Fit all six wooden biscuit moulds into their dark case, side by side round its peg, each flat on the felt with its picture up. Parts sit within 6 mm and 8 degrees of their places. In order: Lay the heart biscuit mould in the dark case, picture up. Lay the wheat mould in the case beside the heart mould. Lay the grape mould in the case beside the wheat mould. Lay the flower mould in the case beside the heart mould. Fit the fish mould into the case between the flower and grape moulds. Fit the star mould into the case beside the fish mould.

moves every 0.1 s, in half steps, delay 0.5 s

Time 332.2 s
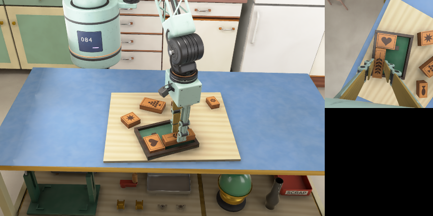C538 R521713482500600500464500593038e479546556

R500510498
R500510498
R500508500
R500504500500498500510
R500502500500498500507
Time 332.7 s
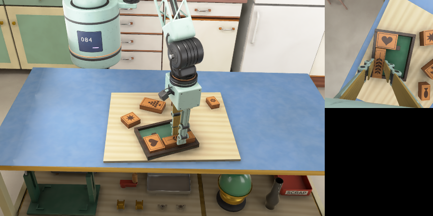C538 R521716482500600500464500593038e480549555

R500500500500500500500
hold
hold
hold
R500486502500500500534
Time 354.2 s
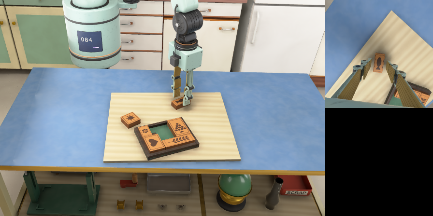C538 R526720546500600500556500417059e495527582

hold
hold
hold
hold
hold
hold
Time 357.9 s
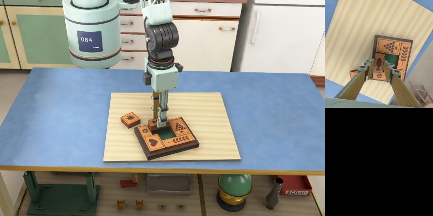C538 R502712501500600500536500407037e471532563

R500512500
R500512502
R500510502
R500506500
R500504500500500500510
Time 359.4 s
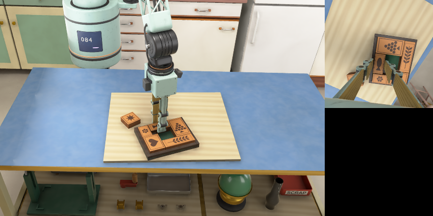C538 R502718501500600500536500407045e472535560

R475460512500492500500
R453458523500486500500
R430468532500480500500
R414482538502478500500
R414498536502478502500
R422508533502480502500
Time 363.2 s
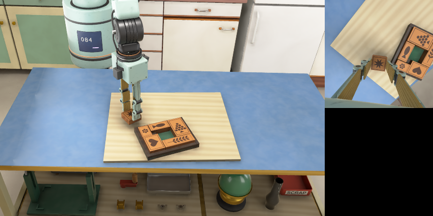C538 R477709512500600500559500419057e456521565

R578510449495516497500
R561512459495514497500
R546516469495510497500
R528518482497506496500
R513516492497504496500
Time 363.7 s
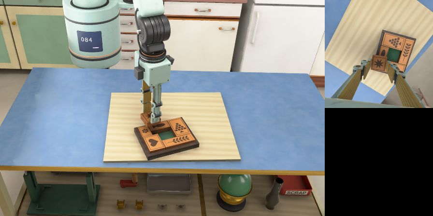C538 R499705498498600502544503410057e468529563

R504510497
hold
hold
hold
R500502500
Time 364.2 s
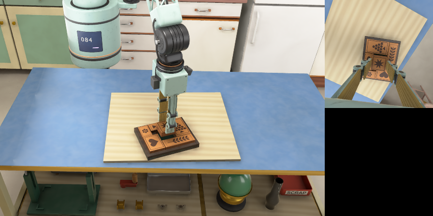C538 R509709491499600501537501407057e473536560

R500506500
R500512500
R500512500
R500512500
R500512500
R500512500
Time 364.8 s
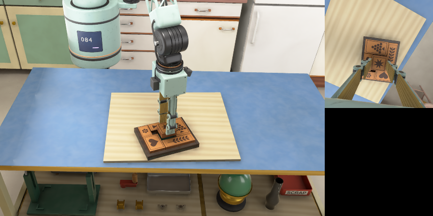C538 R510709491500600500536500407057e473537560

R500512500
R500510500
R500512498
R500510500
R500506500
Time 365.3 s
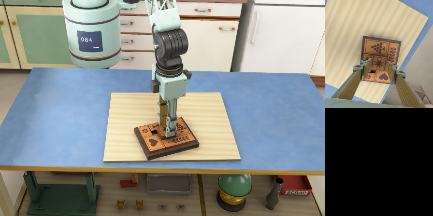C538 R510713491500600500536500407057e474539559

R500502500500500500510
R500500500500500500507
hold
hold
hold
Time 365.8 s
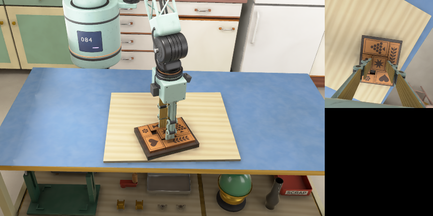C538 R509716491500600500536500407057e475541558

hold
hold
hold
R500486500
R500468500500500500540
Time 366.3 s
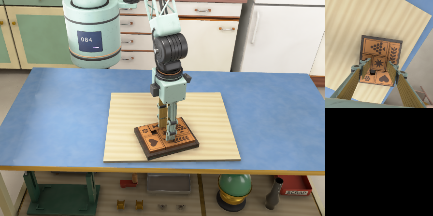C538 R509716491500600500536500407065e475541558

R500438500
R500416500
R500404500
R500406500
R500430500
R500456500
R502482498
R500496500
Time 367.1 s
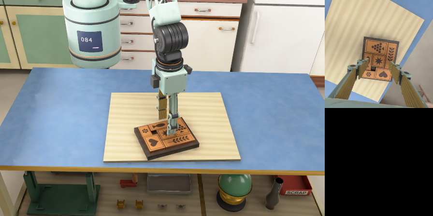C538 R509702491500600500536499407095e471530564

hold
hold
hold
hold
hold
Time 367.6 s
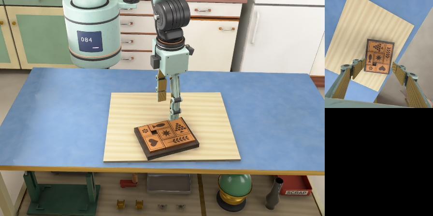C538 R510688491500600500536500407105e469524568

hold
hold
hold
hold
hold
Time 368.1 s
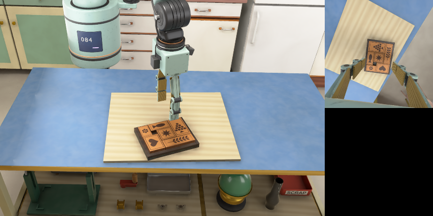C538 R509688491500600500536500407105e469524568

hold
hold
hold
hold
hold
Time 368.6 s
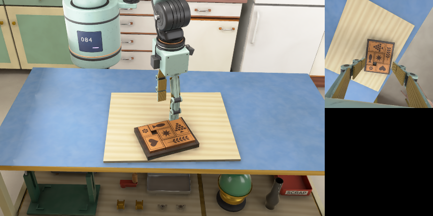C538 R509688491500600500536500407105e469524568

done
